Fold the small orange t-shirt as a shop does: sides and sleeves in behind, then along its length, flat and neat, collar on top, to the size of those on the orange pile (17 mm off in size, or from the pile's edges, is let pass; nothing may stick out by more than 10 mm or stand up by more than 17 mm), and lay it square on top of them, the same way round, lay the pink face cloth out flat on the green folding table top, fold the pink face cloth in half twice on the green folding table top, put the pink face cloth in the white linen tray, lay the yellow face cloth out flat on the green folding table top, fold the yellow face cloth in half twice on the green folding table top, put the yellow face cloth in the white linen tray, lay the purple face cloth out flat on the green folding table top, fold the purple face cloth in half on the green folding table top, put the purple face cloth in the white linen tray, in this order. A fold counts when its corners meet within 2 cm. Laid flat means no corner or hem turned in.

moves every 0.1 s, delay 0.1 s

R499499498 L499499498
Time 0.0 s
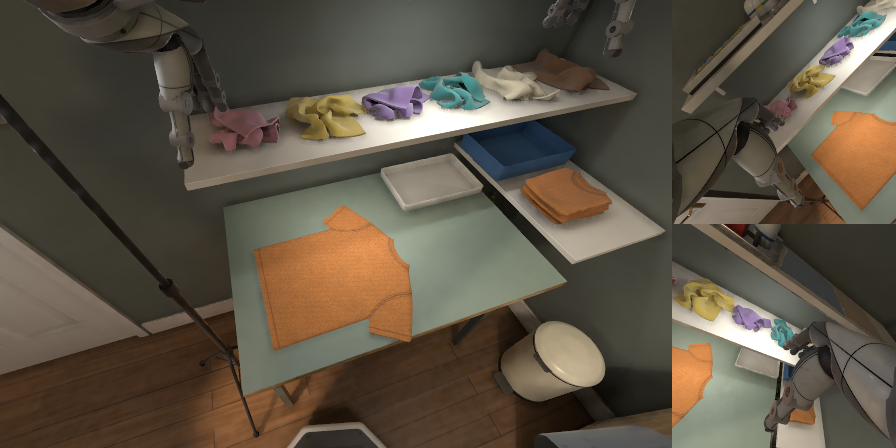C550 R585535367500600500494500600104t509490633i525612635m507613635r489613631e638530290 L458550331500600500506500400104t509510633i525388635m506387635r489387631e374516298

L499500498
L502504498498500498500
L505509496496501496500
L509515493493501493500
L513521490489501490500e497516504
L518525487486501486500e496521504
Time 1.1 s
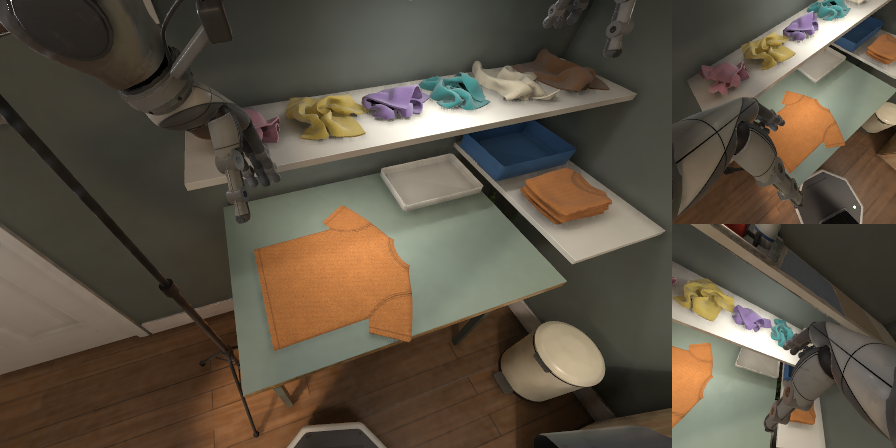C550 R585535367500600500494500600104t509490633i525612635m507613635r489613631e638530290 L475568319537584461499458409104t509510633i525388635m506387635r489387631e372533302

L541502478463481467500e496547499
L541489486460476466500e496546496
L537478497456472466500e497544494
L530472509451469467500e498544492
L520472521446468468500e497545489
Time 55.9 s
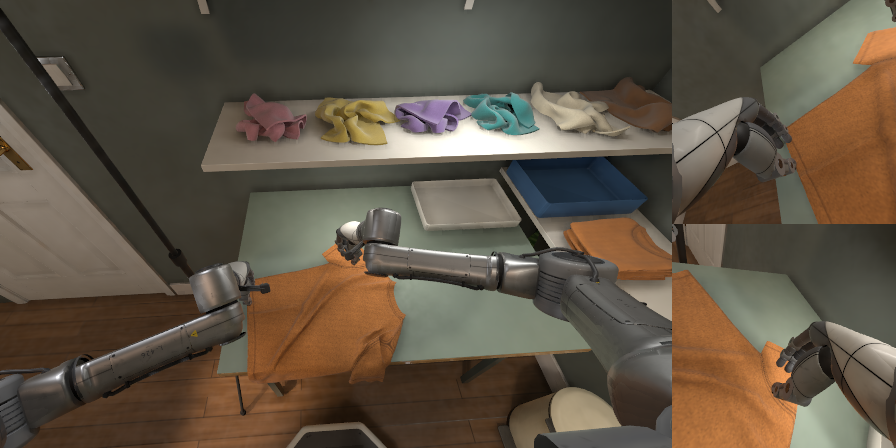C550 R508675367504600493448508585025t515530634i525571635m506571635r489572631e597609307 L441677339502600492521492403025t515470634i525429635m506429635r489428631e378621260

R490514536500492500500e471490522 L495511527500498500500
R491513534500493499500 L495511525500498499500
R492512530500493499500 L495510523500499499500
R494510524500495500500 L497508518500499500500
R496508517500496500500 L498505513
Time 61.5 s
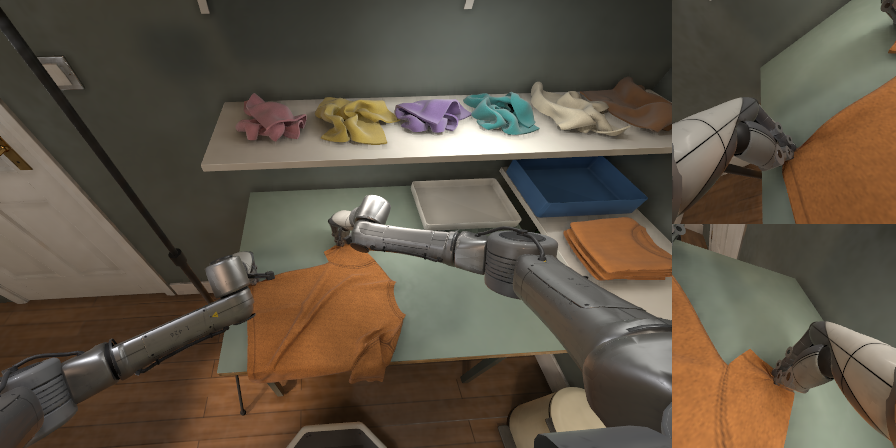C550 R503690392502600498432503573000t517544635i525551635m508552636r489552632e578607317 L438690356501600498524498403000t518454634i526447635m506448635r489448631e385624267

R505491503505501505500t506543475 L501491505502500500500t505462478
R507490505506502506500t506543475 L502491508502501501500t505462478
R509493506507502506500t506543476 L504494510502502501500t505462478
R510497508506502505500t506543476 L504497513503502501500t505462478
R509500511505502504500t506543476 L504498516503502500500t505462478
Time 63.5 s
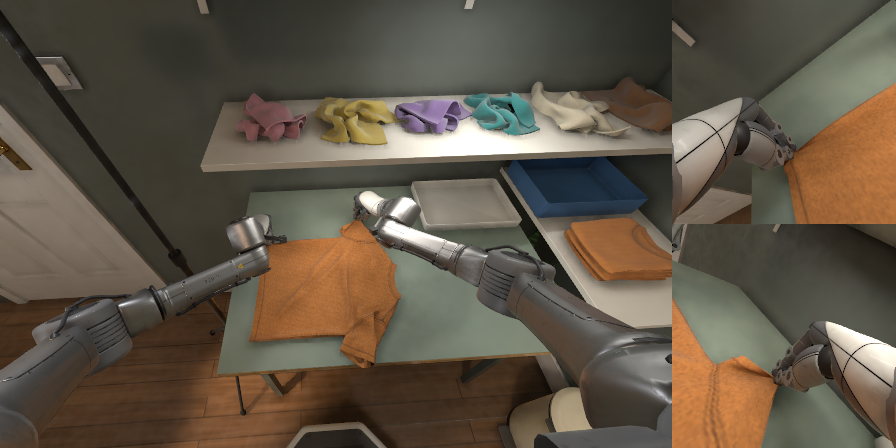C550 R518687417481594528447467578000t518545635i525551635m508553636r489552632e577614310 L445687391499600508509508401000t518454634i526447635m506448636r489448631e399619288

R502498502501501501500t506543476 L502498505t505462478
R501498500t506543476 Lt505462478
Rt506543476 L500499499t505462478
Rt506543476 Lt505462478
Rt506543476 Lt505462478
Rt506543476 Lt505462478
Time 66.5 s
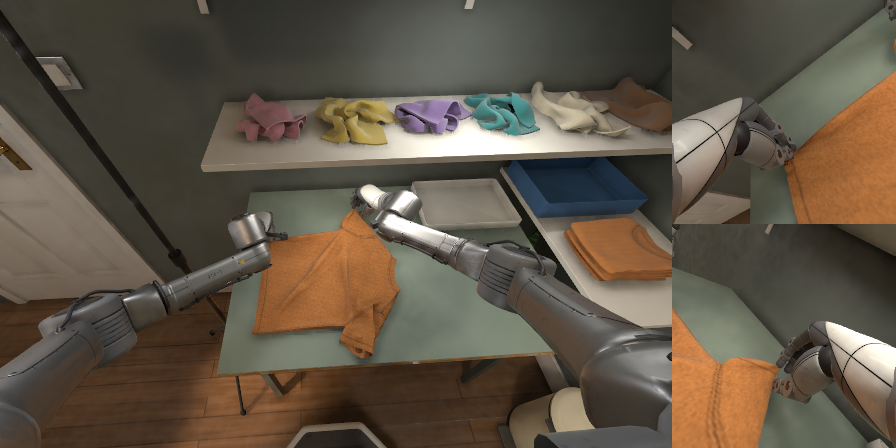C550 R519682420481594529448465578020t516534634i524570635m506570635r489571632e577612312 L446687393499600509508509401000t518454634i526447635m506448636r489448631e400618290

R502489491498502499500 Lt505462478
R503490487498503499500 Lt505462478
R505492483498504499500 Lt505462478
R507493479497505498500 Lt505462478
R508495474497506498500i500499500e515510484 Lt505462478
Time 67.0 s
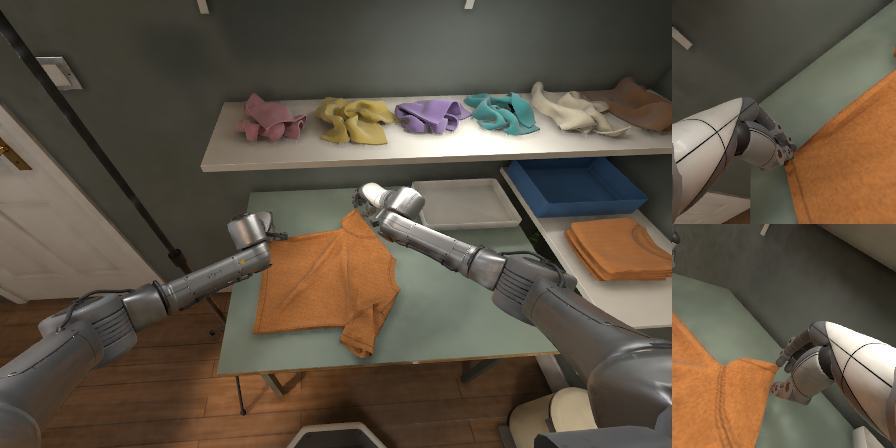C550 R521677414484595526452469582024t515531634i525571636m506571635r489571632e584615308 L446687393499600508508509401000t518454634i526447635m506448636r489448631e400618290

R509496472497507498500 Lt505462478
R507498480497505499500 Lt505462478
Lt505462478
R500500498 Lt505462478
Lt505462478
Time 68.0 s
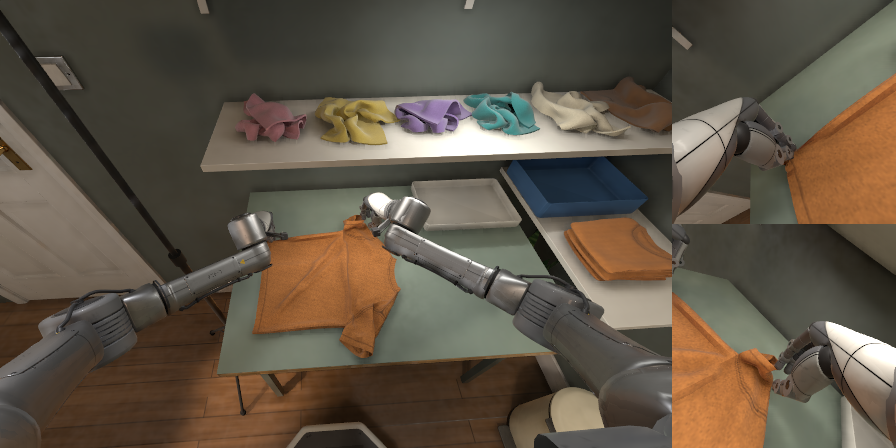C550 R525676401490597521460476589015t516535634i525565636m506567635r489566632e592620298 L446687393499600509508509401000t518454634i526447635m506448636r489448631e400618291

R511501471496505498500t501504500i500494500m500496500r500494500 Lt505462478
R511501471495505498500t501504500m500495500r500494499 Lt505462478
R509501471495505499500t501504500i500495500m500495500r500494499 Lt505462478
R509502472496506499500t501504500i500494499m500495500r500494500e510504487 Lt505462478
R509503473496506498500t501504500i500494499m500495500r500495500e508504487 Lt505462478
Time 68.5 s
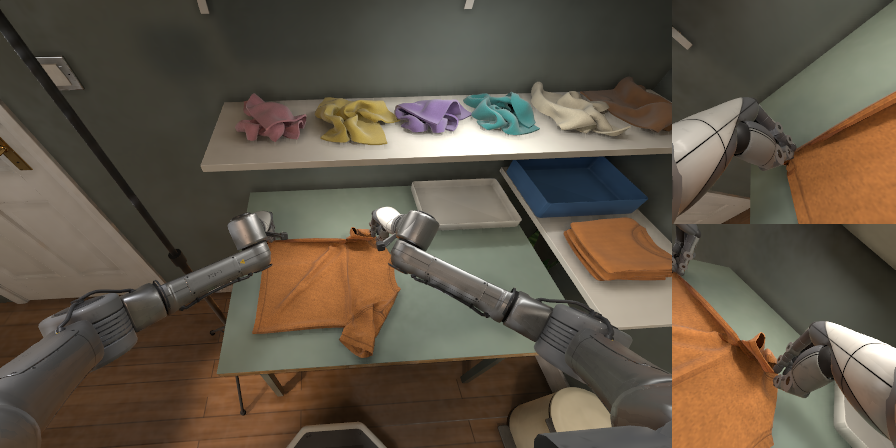C550 R531676385495599515468484594001t517542634i525558636m506560635r489556631e599624288 L446687393499600509508509401000t518454634i526447635m506448636r489448631e400618291

R508503473495506498500t501504500i500494499m500495500r500496500e505505487 Lt505462478
R508503473495507499500t501504500i499495499m500495500e504505486 Lt505462478
R508504473495507499500t501505500m500495500 Lt505462478
R507507474495507498500t501506500m500496500 Lt505462478
R506510475496507498500t501510496i497492497m500497498 Lt505462478
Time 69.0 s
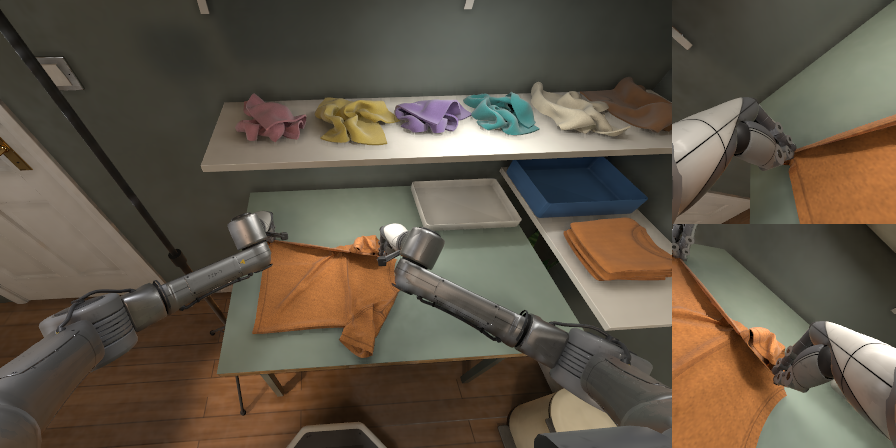C550 R535678372498600508479492597000t517544635i526555636m507554636r489551631e603627279 L446687393499600509508509401000t518454634i526447635m506448636r489448631e400618291

R505512477496507499500t503525490i495484494m499493496 Lt505462478
R505514480496507500500t505537480i493476489m499488493 Lt505462478
R503512485497505500500t506542476i493473486m499487493 Lt505462478
R501509488498504499500t506541476 Lt505462478
R501505493t505539477i492473486 Lt505462478
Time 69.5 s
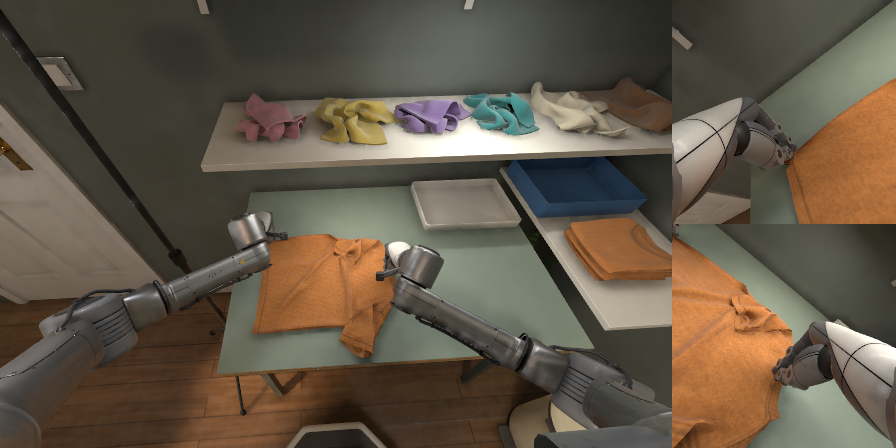C550 R538685361499600501492499600000t518549634i526555636m506547633r489551631e602631271 L445687393499600509508509401000t518454634i526447635m506448636r489448631e400618291

R500501497t499496501i498499500m501511505r500504500 Lt505462478
Rt499495501m501512505 Lt505462478
Lt505462478
Lt505462478
Rt500507498i498491497m500504502 Lt505462478
Rt501508497m500503502 Lt505462478
R499499500t500508497 Lt505462478
Rt500503499i498493497m501504502 Lt505462478
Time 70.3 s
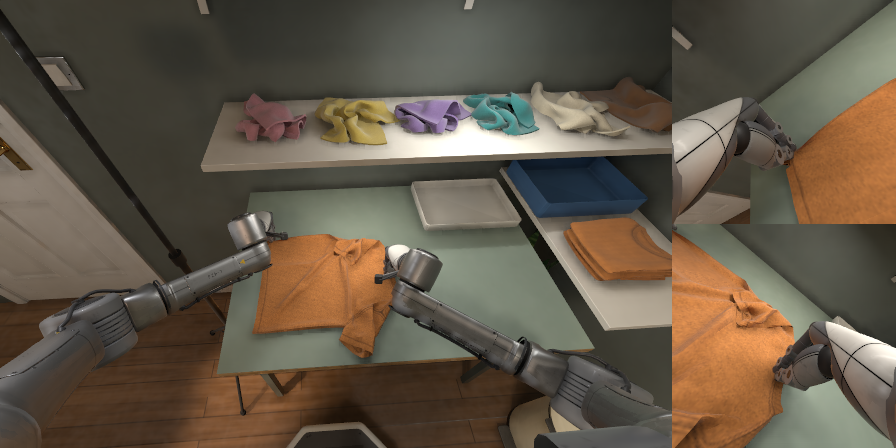C550 R539687359500600500494500600000t518549634i526558637m506549632r489555631e602632269 L446687393499600509508509401000t518454634i526447635m506448636r489448631e400618291

Rt500504498i498492497 Lt505462478
Rt500506498m500503502 Lt505462478
Rt501511496i497489496m500502501 Lt505462478
Rt501514494i497487495m500501500 Lt505462478
Rt501509496i497489496m500502501 Lt505462478
Rt501510496i497488496 Lt505462478
Rt501514494i496486495m500500501 Lt505462478
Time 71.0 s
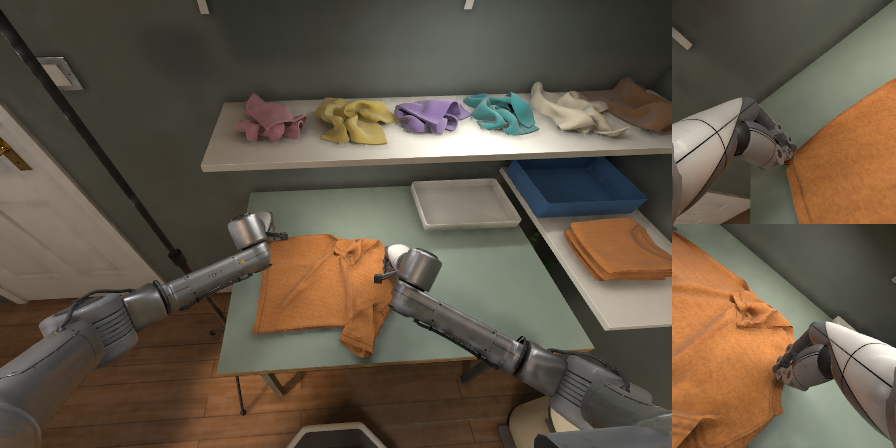C550 R538687359500600500494500600000t519551633i526558637m506549632r489555631e601632270 L446687393499600509508509401000t518454634i526447635m506448636r489448631e400618291

Rt501514494i497486494 Lt505462478
Rt500508497i498490496m500503501 Lt505462478
Rt500506498i498491497 Lt505462478
Rt501512495i497488495m500502500 Lt505462478
Rt501515493i496485494m501500500 Lt505462478
Rt501516493 Lt505462478
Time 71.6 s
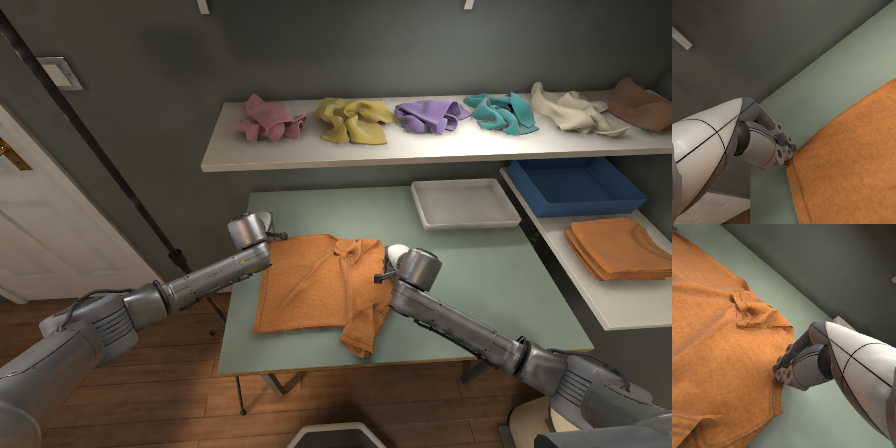C550 R538687359500600500494500600000t519551633i526558637m506549632r489555631e601632270 L446687393499600509508509401000t518454634i526447635m506448636r489448631e400618291

Rt502518491i496483493m500499500 Lt505462478
Rt501516492i496484493 Lt505462478
Rt501515493i495485494 Lt505462478
Rt502520490i494483492m500498499 Lt505462478
Rt502523488i495480491m500498499 Lt505462478
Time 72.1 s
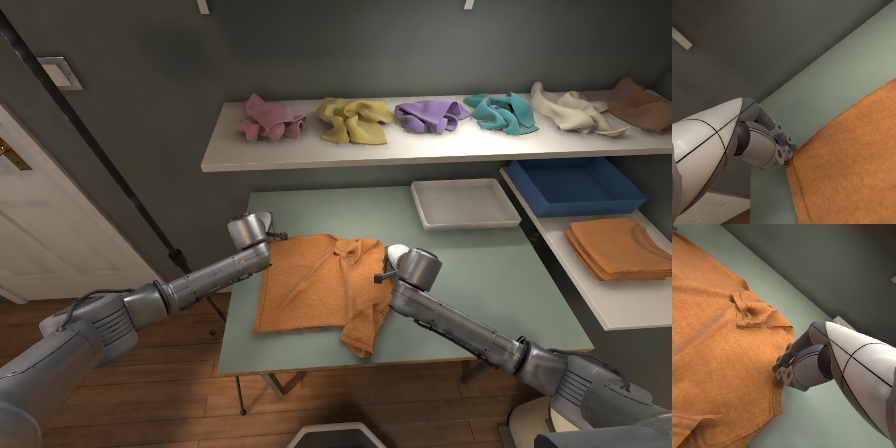C550 R538687359500600500494500600000t519552632i526558637m506549632r489555631e601632270 L446687393499600509508509401000t518454634i526447635m506448636r489448631e400618291

Rt502523489 Lt505462478
Rt502522489i494482492 Lt505462478
Rt501515493i492488495m500499500 Lt505462478
Rt500510495i493490496m500500501 Lt505462478
Rt500509495 Lt505462478
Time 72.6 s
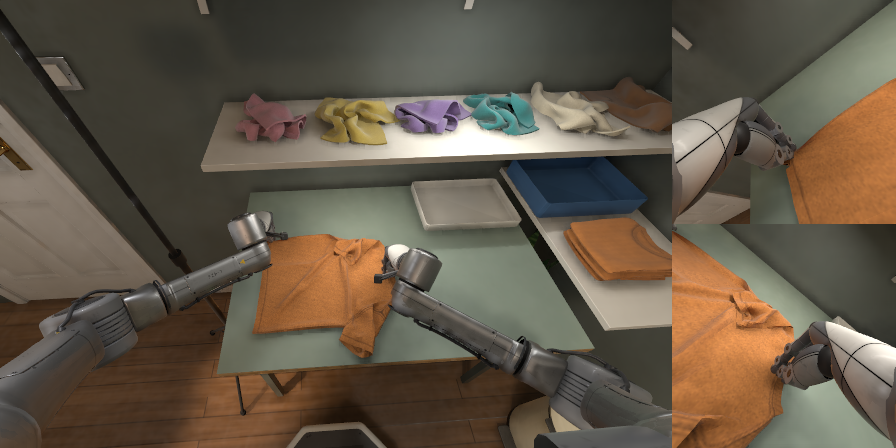C550 R538687359500600500494500600000t520555631i529557636m506549632r489555631e601632270 L446687393499600509508509401000t518454634i526447635m506448636r489448631e400618291

Rt500506497i495488495m500501500 Lt505462478
Rt500510496i495486495m500501500 Lt505462478
Rt501518491i494482492m500499499 Lt505462478
Rt502519491m500498499 Lt505462478
Rt500511495i494486494m500500501 Lt505462478
Rt500511495m499500500 Lt505462478
Rt500507497i494489496m500501501 Lt505462478
Rt500508496m500501500 Lt505462478
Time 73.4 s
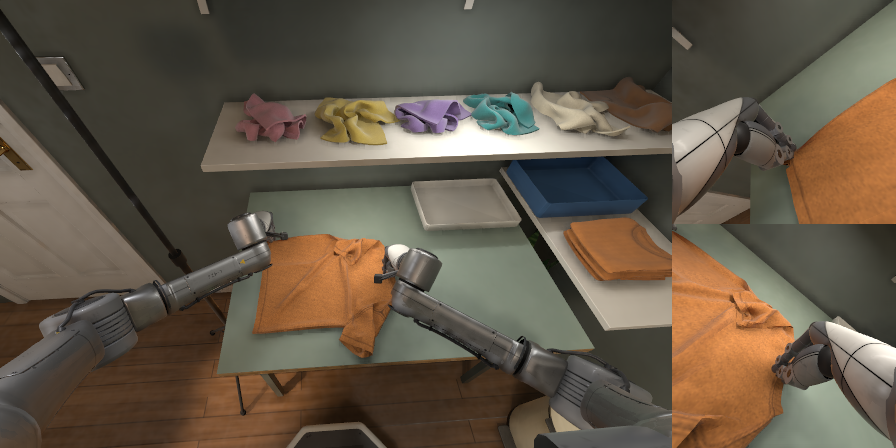C550 R538687359500600500494500600000t519555632i528558636m506549633r489555631e601632270 L446687393499600509508509401000t518454634i526447635m506448636r489448631e400618291

Rt500509495i496485494 Lt505462478
Rt500508496i496486494 Lt505462478
Rt502519491i494480492m500498499 Lt505462478
Rt503526485i493477489m500495497 Lt505462478
Rt502523488i495477490m500497498 Lt505462478
Rt501513494i498481493m500501501 Lt505462478
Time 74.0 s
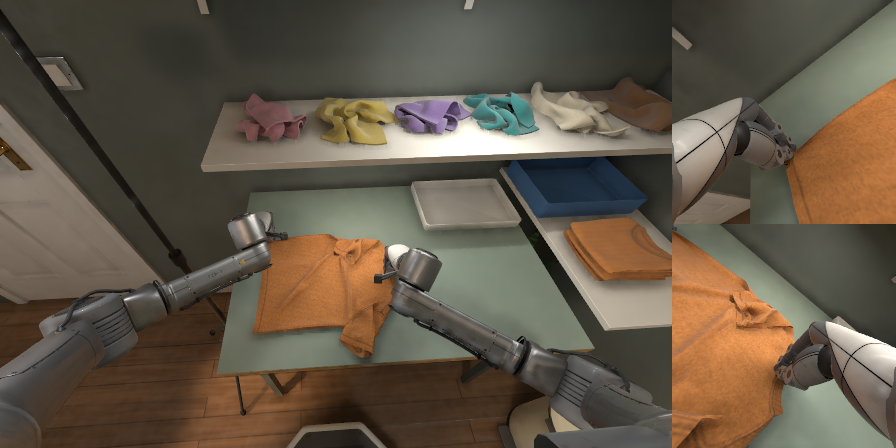C550 R538687359500600500494500600000t519555632i525561637m506548632r489555631e601632270 L446687393499600509508509401000t518454634i526447635m506448636r489448631e400618291

Rt501513494m500501501 Lt505462478
Rt501512494i496483493 Lt505462478
Rt500508497i495487495m500502501 Lt505462478
Rt500509496i495486495m500501501 Lt505462478
Rt500511495i495485494m500501500 Lt505462478
Rt500507497i496487495m500502501 Lt505462478
Rt500506497i496488495 Lt505462478
Rt500510495i495485494m500501500 Lt505462478
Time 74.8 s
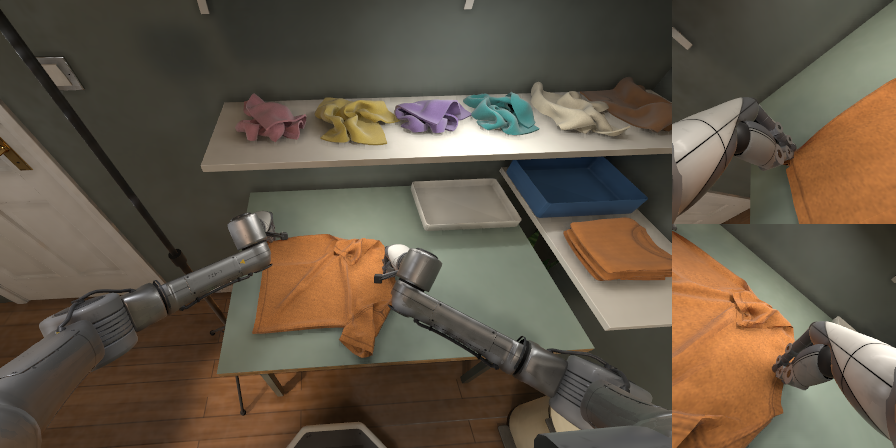C550 R538687359500600500494500600000t519554632i527559637m506549633r489555631e601632270 L446687393499600509508509401000t518454634i526447635m506448636r489448631e400618291

Rt501514493i495483493m500499499 Lt505462478
Rt502522489i494479491m500497499 Lt505462478
Rt502524487i493477490m500497499 Lt505462478
Rt501518491i494480492m500498500 Lt505462478
Rt500506497i495487495m500502501 Lt505462478
Rt499502499i493492497m500503501 Lt505462478
Rt499500500i493494498m500503501 Lt505462478
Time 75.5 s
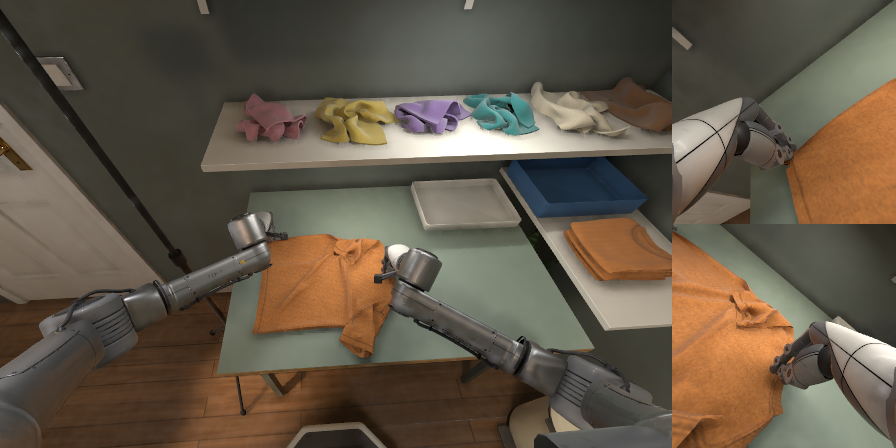C550 R538687359500600500494500600000t520556631i530556636m506549633r489555631e601632270 L446687393499600509508509401000t518454634i526447635m506448636r489448631e400618291

Rt500511495i493486494m500500499 Lt505462478
Rt501513494i494484493m500499500 Lt505462478
Rt501513494i495483493 Lt505462478
Rt501514493i495482492 Lt505462478
Rt500509496i496484494m500501500 Lt505462478
Rt500508496i496485494 Lt505462478
Rt500511495i495483494 Lt505462478
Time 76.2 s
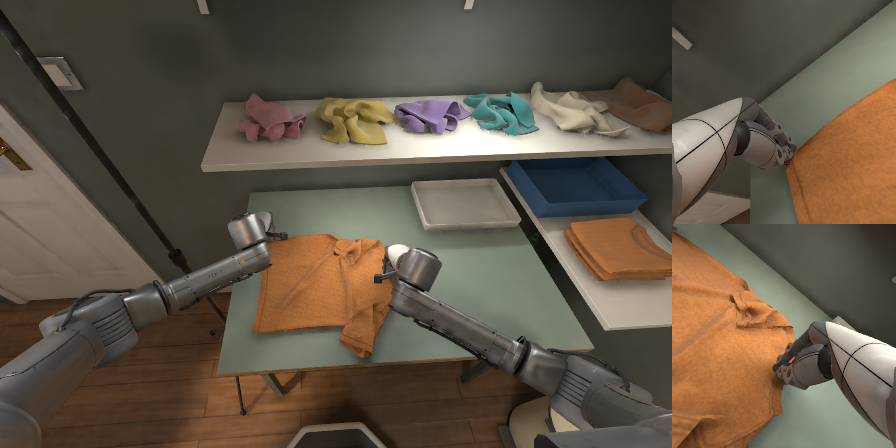C550 R538687359500600500494500600000t520556631i527560637m506549633r489555631e601632270 L446687393499600509508509401000t518454634i526447635m506448636r489448631e400618291

Rt501513494i494482493m500499500 Lt505462478
Rt501514493 Lt505462478
Rt500508496i495485494m500501500 Lt505462478
Rt499504498i495488495m500502501 Lt505462478
Rt500506497i495487495 Lt505462478
Rt501516492i494481492m500499499 Lt505462478
Rt501517491m500498499 Lt505462478
Rt501518491i494480492m500498499 Lt505462478
Rt501518490i494479491 Lt505462478
Rt501514493i494482492m500499500 Lt505462478
Rt500510495i493485494m500501500 Lt505462478
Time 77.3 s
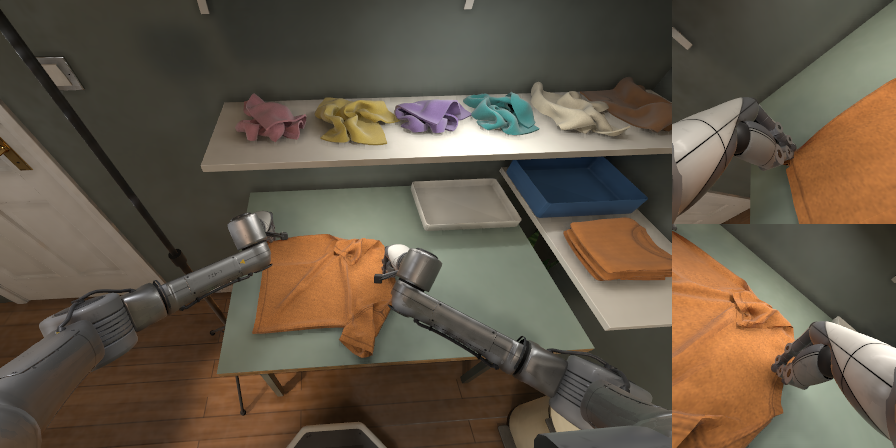C550 R538687359500600500494500600000t520557631i529559637m506548632r489555631e601632270 L446687393499600509508509401000t518454634i526447635m506448636r489448631e400618291

Rt500511495 Lt505462478
Rt500512494i493484494m500499500 Lt505462478
Rt501514493i493482493m500499500 Lt505462478
R502500499t500511494i494483493 Lt505462478
R504501500t500506498i495486495m500502501 Lt505462478
R506502500t500507497i494486495m500501501 Lt505462478
R506503500t500510495i494485494m500501500 Lt505462478
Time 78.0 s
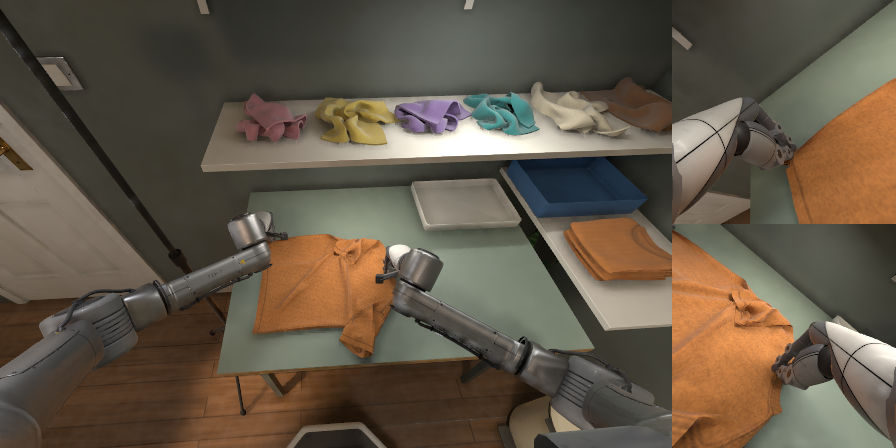C550 R539687360500600500493500600000t520555632i528559637m506549632r489555631e602632269 L446687393499600509508509401000t518454634i526447635m506448636r489448631e400618291

R505505500t500504498i496487495m500502501 Lt505462478
R503505500t500504498 Lt505462478
R501504499t501514494i495482493m500499500 Lt505462478
R501503499t501515492i494482492m500499499 Lt505462478
Rt504532481i490470486m500492496r500496500 Lt505462478
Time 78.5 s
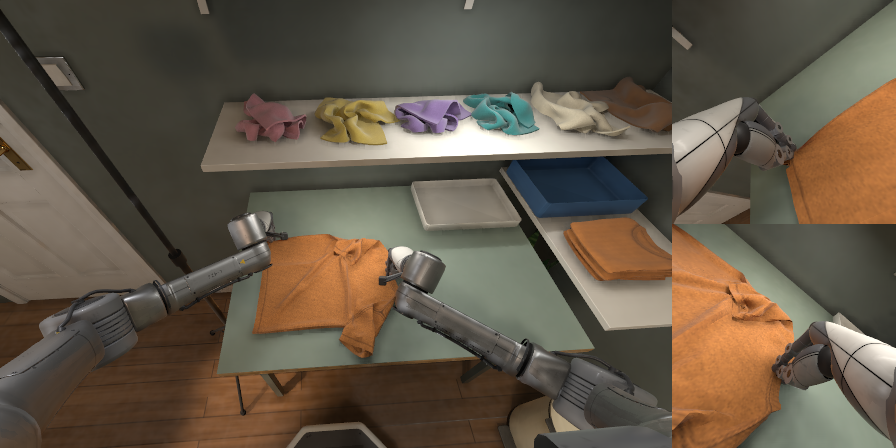C550 R541690360500600500494500600000t520556631i528559637m506549633r489555631e602632268 L446687393499600509508509401000t518454634i526447635m506448636r489448631e400618291

Rt504531480 Lt505462478
Rt504530481i490469485 Lt505462478
Rt503529481 Lt505462478
Rt503529481 Lt505462478
R500500499t503529482m500500501 Lt505462478
R502500500t503529482 Lt505462478
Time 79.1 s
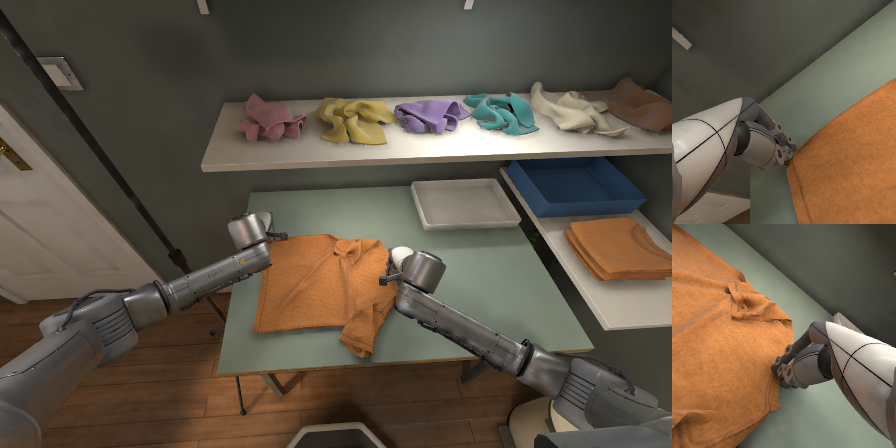C550 R541690360500600500494500600000t520557631i529558637m506541629r489550631e602632268 L446687393499600509508509401000t518454634i526447635m506448636r489448631e400618291

R505500501t503529481 Lt505462478
R508500502t503529481 Lt505462478
R509500503t503529481m500500499e505496505 Lt505462478
R508500503t503529481e505496505 Lt505462478
R508500503t503529482 Lt505462478
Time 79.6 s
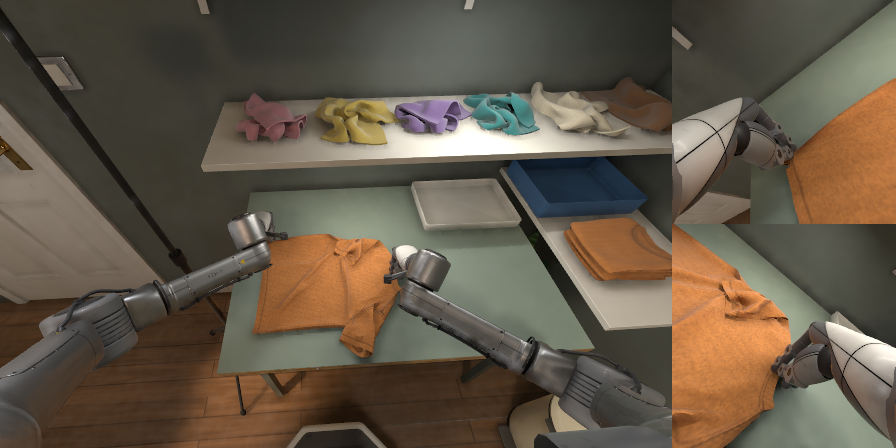C550 R545690361500600500493500600000t520558631i529558637m505541629r489551631e604631269 L446687393499600509508509401000t518454634i526447635m506448636r489448631e401618291

R509500503t503529481 Lt505462478
R509500502t503529481 Lt505462478
R508500502t503529481 Lt505462478
R508500502t503529481 Lt505462478
R508500503t503529481 Lt505462478
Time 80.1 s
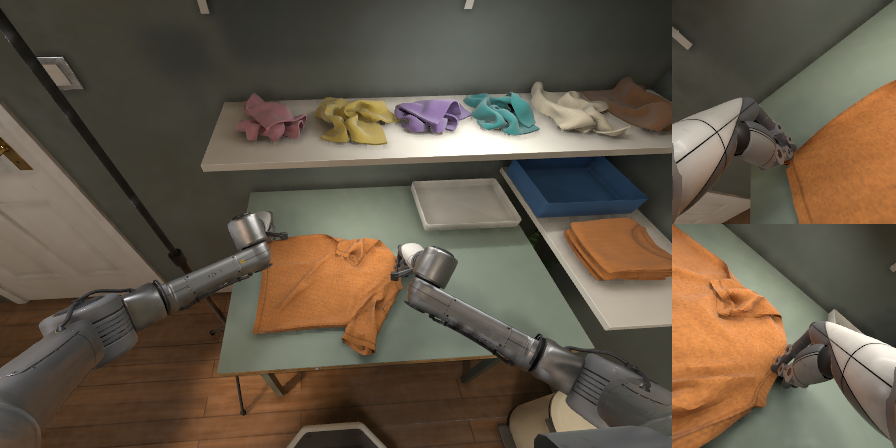C550 R549690363500600500494500600000t520558631i529558637m505541629r489551631e607629269 L446687393499600509508509401000t518454634i526447635m506448636r489448631e400618291

R508500503t503529481 Lt505462478
R507500502t503529481 Lt505462478
R506500501t503529481 Lt505462478
R505500501t503529481 Lt505462478
Rt503529481 Lt505462478
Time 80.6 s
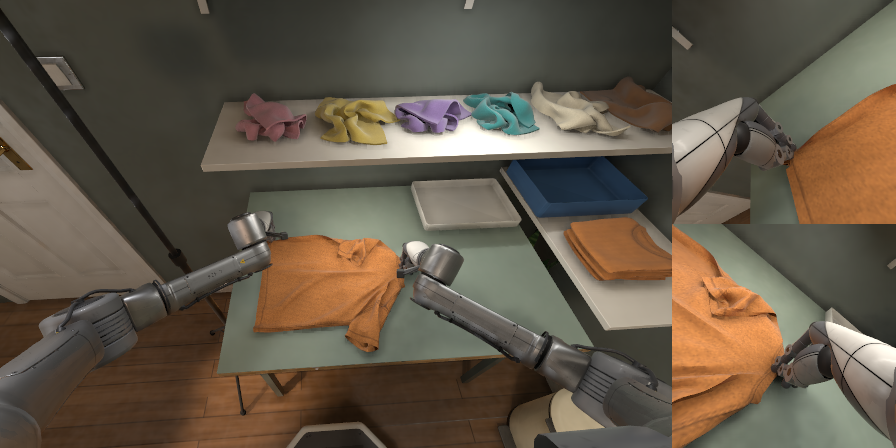C550 R552690365500600500493500600000t520558631i529558637m505541629r489551631e608628270 L446687393499600509508509401000t518454634i526447635m506448636r489448631e400618291

Rt503529481 Lt505462478
Rt503529481 Lt505462478
Rt503529481 Lt505462478
Rt503529481 Lt505462478
Rt503529481 Lt505462478
R501498499t503529481 Lt505462478
R501492499t503529481 Lt505462478
R499488499t503529481 Lt505462478
R498486499t503529481 Lt505462478
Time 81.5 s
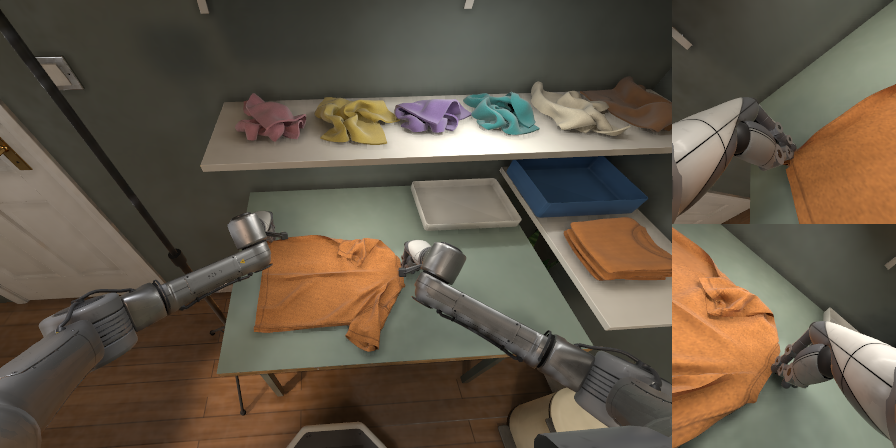C550 R553689365500600500494500600000t520558631i529558637m505541629r489551631e609627270 L446687393499600508508509401000t518454634i526447635m506448636r489448631e400618291

R499489499t503529481 Lt505462478
Rt503529481 Lt505462478
Rt498488504i496496499m501513507r500504500 Lt505462478
Lt505462478
R500499499 Lt505462478
